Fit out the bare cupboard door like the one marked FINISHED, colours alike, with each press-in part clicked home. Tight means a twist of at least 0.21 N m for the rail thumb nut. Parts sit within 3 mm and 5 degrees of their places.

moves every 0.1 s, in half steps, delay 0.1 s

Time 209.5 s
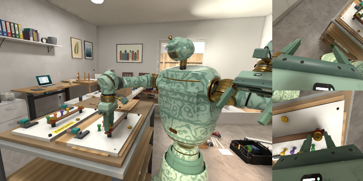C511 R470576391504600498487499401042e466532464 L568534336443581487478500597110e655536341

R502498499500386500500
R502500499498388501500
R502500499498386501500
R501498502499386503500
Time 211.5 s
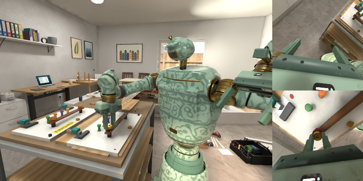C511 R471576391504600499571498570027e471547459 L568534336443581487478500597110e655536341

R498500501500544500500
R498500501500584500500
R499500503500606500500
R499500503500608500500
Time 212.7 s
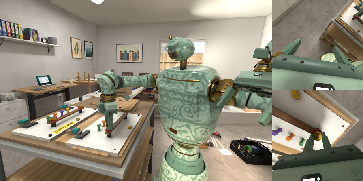C511 R470576390503600498538497407027e466531464 L568534336443581487478500597110e655536341

R500502504502612499500
R500502504501610497500
R500502504501610497500
R500502504502612499500
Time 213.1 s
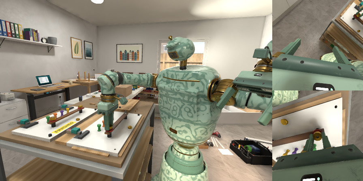C511 R470576390504600498461500408027e466525465 L568534336443581487478500597110e655536341

R500502504502610499500
R500502504502608499500
R499502503503610498500
R499502503503610498500
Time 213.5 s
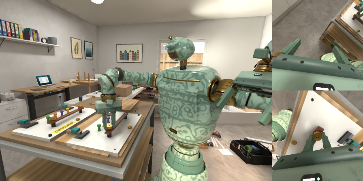C511 R471576390503600498407502462027e467518465 L568534336443581487478500597110e655536341

R498502504502610499500
R498502504502610499500
R498500504503610498500e514464496
R496500505503610498500
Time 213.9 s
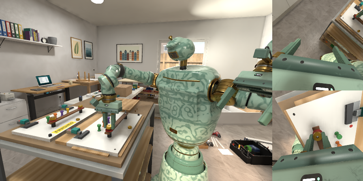C511 R471576390503600498408504539027e469512465 L568534336443581487478500597110e655536341

R496500505502612499500
R496500505502612499500e510478497
R494500506503610501500e505490497
R494500506503610501500e499502498
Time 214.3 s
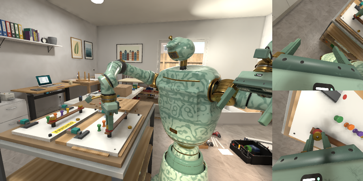C511 R471576390504600498463503593027e471506463 L568534336443581487478500597110e655536341

R494500506503608501500e500500500
R495500507503610501500e507484496
R493500508504610500500e517474493
R493500508504602500500e520470491
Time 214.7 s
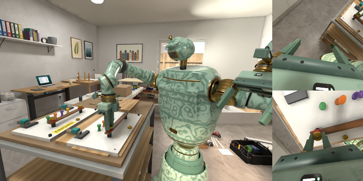C511 R471576390504600497540501592027e472505463 L568534336443581487477500597110e655536341

R493500508504566500500
R494500510503528501500
hold
hold
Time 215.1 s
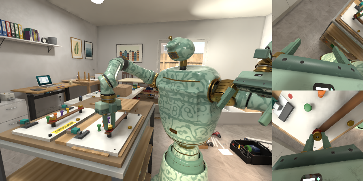C511 R471576389504600497572499570027e475500462 L568534335443581487478500597110e655536341

R494500510503500501515
hold
R499498505
hold
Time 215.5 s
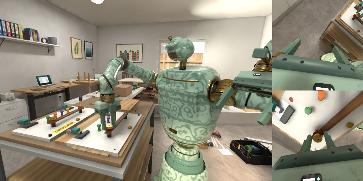C511 R470576391504600498572499569042e474500463 L568534336443581487478500597110e655536341

R503500498501492502500
R502500499500454500500
R501500502500412500500
R499500503500392500500
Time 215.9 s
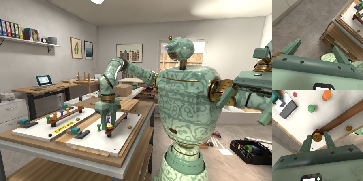C511 R471576391504600498556499583042e474502462 L568534336443581487478500597110e655536341

R500500500498386501500
R502500499497386499500
R502500499498386501500
R500500500500386500500
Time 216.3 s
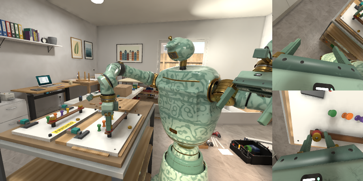C511 R470576391504600498478503597042e470509464 L568534336443581487478500597110e655536341

R503500501500386500500e493526500
R503500501498386501500
R502500499498386501500
R500500500500386500500
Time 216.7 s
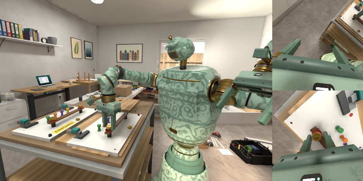C511 R471576391504600498413504550042e468515465 L568534336443581487478500597110e655536341

R500500500500386500500
R501500502498386501500
R501500502498388501500
R502498499500388500500
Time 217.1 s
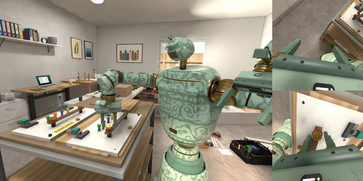C511 R470576391504600498405503470042e466523465 L568534336443581487478500597110e655536341

R502498499500386500500
R502500499498386501500
R500500500498388501500
R500500500498386501500
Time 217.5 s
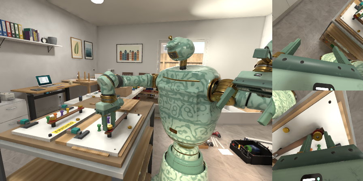C511 R470576391504600498456500410042e466530464 L568534336443581487478500597110e655536341

R502500499500386500500
R502498499501386502500
R502498499499388503500
R503498501498386501500
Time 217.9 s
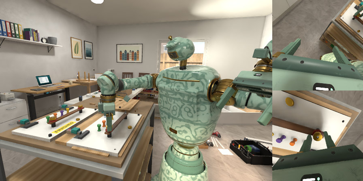C511 R470576391504600499536498407042e467536463 L568534336443581487478500597110e655536341

R503500501500386500500
R500500500500386500500
R500500500500388500500e504516495
R501500502498388501500e500504500
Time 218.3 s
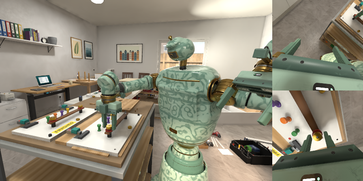C511 R470576391504600499593496463042e469542461 L568534336443581487478500597110e655536341

R501498502498394501500e498500501
R500498500500430500500
R500500500500470500500
R500498500500492500500
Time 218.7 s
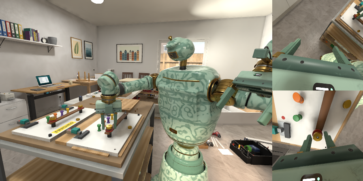C511 R470576391504600499597496523042e469543461 L568534336443581487478500597110e655536341

hold
hold
R501500502500500500460
R501500502500500500460
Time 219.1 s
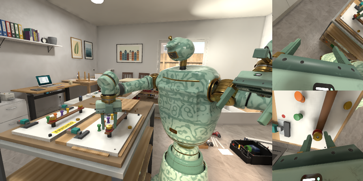C511 R470576391504600499597496525042e469543461 L568534336443581487478500597110e655536341

R501500502500500500470
hold
R500500500500508500500
R500500500500544500500
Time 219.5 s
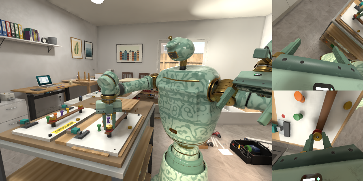C511 R470576391504600498597496524029e469543461 L568534336443581487478500597110e655536341

R501500502500584500500
R499500503500604500500
R499500503502608499500
R499500503502608499500
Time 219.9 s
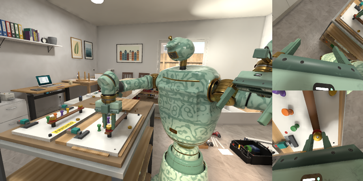C511 R470576390504600498594496467029e467539462 L568534336443581487478500597110e655536341

R499500503502608499500
R499500503502608499500
R499500503500608500500
R499500503500608500500
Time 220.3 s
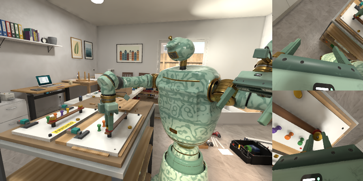C511 R470576390504600498544497410028e466532464 L568534336443581487478500597110e655536341

R500500504502610499500
R500500504502608499500
R500500504502608499500
R500500504502608499500
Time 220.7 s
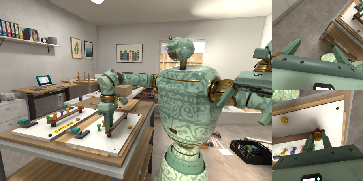C511 R471576390504600498467499406028e466526465 L568534336443581487478500597110e655536341

R500500504502606499500
R499500505502606499500
R499500505503608498500
R499500505503608498500
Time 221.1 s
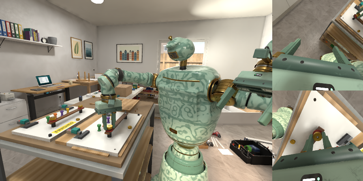C511 R471576390504600497410502456028e466519465 L568534336443581487478500597110e655536341

R498500504504608500500
R498500504504608500500
R498500504502608499500
R496500505502608499500
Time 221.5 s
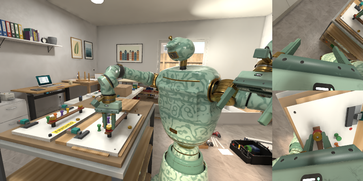C511 R471576390504600498405504531028e468513464 L568534336443581487478500597110e655536341

R496500505502610499500e515464494
R496500505503608501500e513472495
R496500505503608501500e508484498
R494500506503608501500e502496499
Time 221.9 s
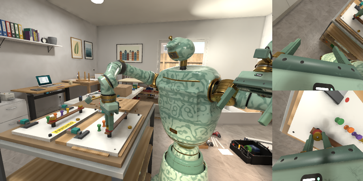C511 R471576390504600498455504589028e471507463 L568534336443581487478500597110e655536341

R494500506503608501500e499502498
R495498507503608501500e503490498
R495498507503608501500
R495498507503608501500
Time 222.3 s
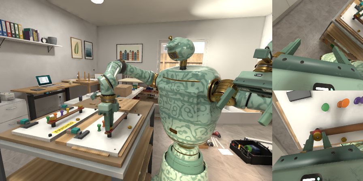C511 R471576390504600497531501595028e472506463 L568534336443581487478500597110e655536341

R500498507503600501500
R499498505504564500500
hold
hold
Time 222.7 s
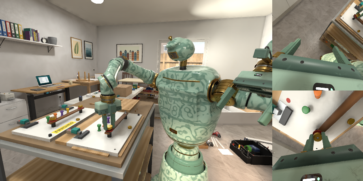C511 R471577390504600497578498562027e475500462 L568534336443581487478500597110e655536341

hold
R499498505503498501515
hold
hold
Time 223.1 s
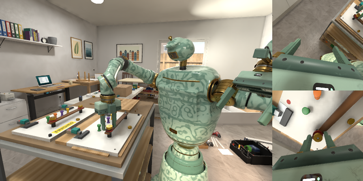C511 R470577391504600498578498562042e475500462 L568534336443581487478500597110e655536341

hold
R503500501500476500500
R501500502500432500500
R500500500498398501500
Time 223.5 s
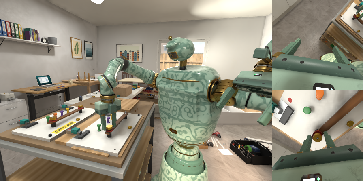C511 R471576391504600499570498571042e475501462 L568534336443581487478500597110e655536341

R500500500497388499500
R502500499497386499500
R500500500498386501500e485532506
R500500500498386501500
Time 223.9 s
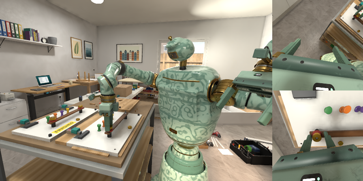C511 R470576391504600498497502600042e470508464 L568534336443581487478500597110e655536341

R501500502500386500500
R501500502500388500500
R502500499498388501500
R502500499498388501500
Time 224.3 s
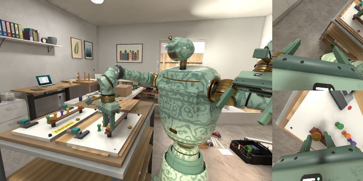C511 R470576391504600499425504566042e468515465 L568534336443581487478500597110e655536341

R502500499498388501500
R500498500498386501500
R500498500500388500500
R501500502500386500500
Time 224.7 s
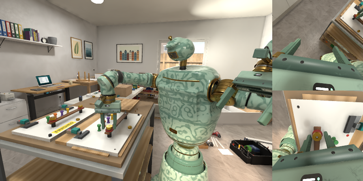C511 R470576391504600498401504490042e466522465 L568534336443581487478500597110e655536341

R503500501498386501500
R502500499498386501500
R502500499498386501500
R502500499499386503500
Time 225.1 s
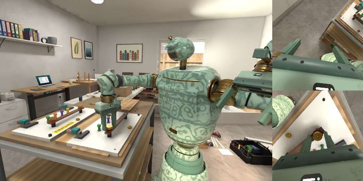C511 R470576391504600498440501420042e466529464 L568534336443581487478500597110e655536341

R500498500499386503500
R500498500500386500500
R502500499500386500500
R503500501500388500500
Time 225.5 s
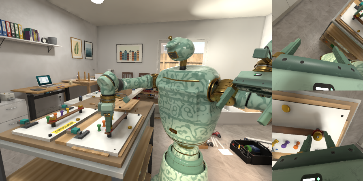C511 R470576391504600499518498402042e467536463 L568534336443581487478500597110e655536341

R503498501498388501500
R502498499498388501500
R500500500498386501500
R500500500501388502500e506512494
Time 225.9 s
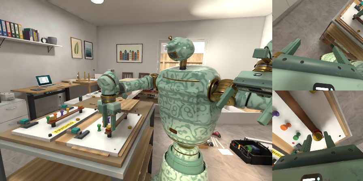C511 R470576391504600498584496446042e468542461 L568534336443581487478500597110e655536341

R501498502501388502500e500496500
R501498502500410500500e498490504
R501500502500450500500
hold
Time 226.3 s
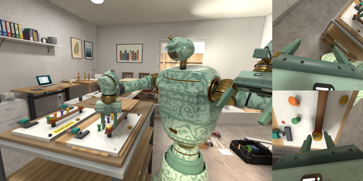C511 R470576391504600499599496512042e469543461 L568534336443581487478500597110e655536341

R500500500500498500500
R500498500
R501498502500500500460
R501498502500500500460
R500498500500500500463
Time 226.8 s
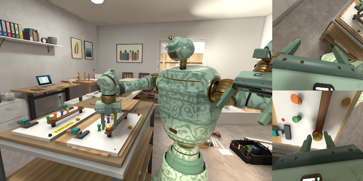C511 R470577391504600499599496515037e469543461 L568534336443581487478500597110e655536341

hold
R500498500500526500500
R500500500500568500500
R501500502500602500500
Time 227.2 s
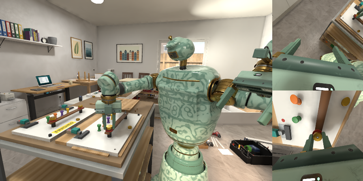C511 R470577391504600499600496509029e469542461 L568534336443581487478500597110e655536341

R499500503500612500500
R499500503500614500500
R499500503500612500500
R499500503500616500500
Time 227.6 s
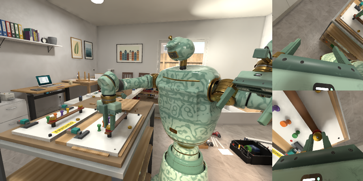C511 R470576390503600498578496438029e467535463 L568534336443581487478500597110e655536341

R499500503501614497500
R499500503501614497500
R499500503502614499500
R499500503501614502500
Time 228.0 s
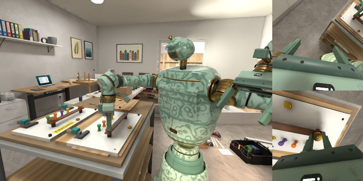C511 R471576390504600498507498400029e466529464 L568534336443581487478500597110e655536341

R499500503503614501500
R499500505502614499500
R499500505502616499500
R499500505502614499500
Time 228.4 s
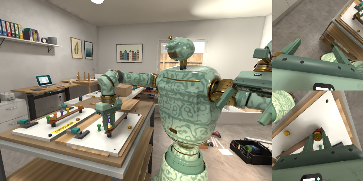C511 R471576390504600498432501427028e466522465 L568534336443581487478500597110e655536341

R499500505503612498500
R499500505503614498500
R499500505504616500500
R499500505504612500500
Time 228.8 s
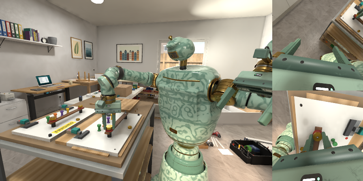C511 R471577390504600497400504501028e468515465 L568534336443581487477500597110e655536341

R497498506502612499500
R497498506502614499500e514462496
R496498505503616501500
R496498505504614500500e512480493
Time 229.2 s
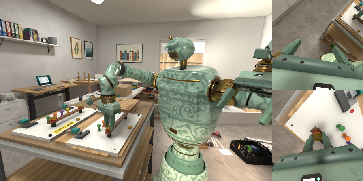C511 R471577390504600498433505574028e470508464 L568534336443581487478500597110e655536341

R496498505503612501500e503494498
R495498507503612501500e499498503
R495498507503614501500e502492503
R495498507503614501500
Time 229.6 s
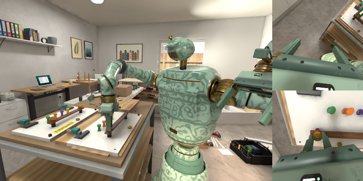C511 R471577390505600498508502600028e472506463 L568534336443581487478500597110e655536341

R498498508504612500500
R499498505504588500500
R499498505503546501500
hold
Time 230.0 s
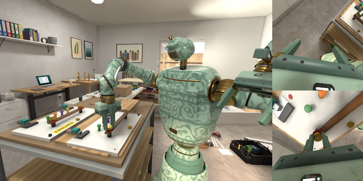C511 R471577390504600497575498566027e474501462 L568534336443581487478500597110e655536341

hold
hold
R497498506503498501515
hold
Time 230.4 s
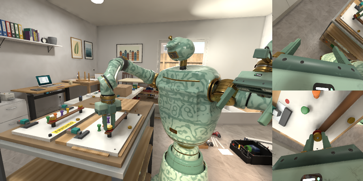C511 R471577390504600497579498561027e475501462 L568534336443581487478500597110e655536341

hold
hold
R503498498500474500500
R503498501500430500500
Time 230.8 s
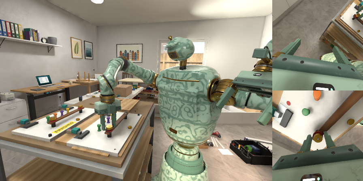C511 R470577391504600498579498562042e475501462 L568534336443581487478500597110e655536341

R501500502498398501500
R500502500498388501500
R500500500498384501500e483532507
R500500500500384500500
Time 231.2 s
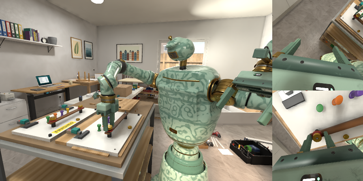C511 R470577391504600498528501596042e471506464 L568534336443581487478500597110e655536341

R503500501500384500500
R503500501498386501500
R500500500497386499500
R500500500500386500500
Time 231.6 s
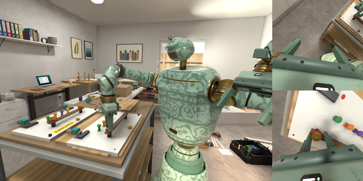C511 R470577391504600498447503585042e468513465 L568534336443581487478500597110e655536341

R502500499500384500500
R502500499498384501500
R501500502498386501500
R501498502500388500500
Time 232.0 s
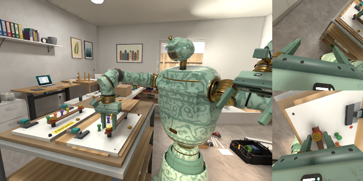C511 R470577390504600498402504518042e466521465 L568534336443581487478500597110e655536341

R502498499500384500500
R502500499498386501500
R500500500498386501500
R500500500498386501500
